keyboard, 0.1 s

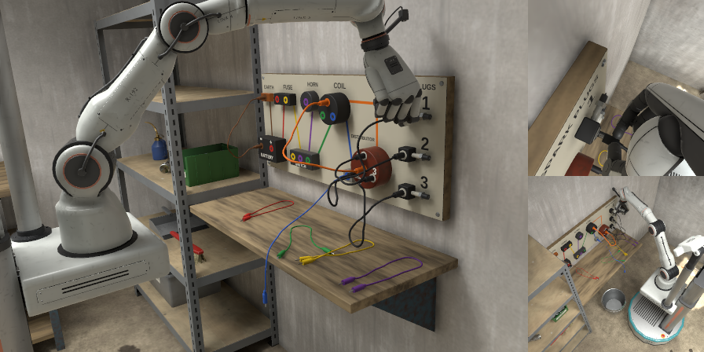R 310 198 1193, -1 83 56, 46 50 -74, 0, tips 25 50 155, 26 79 157, 9 64 89, -14 62 79, -31 60 72. Base. Camera 1315, -2 26 97, 100 7 0

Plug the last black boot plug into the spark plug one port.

> d1 w1 x1
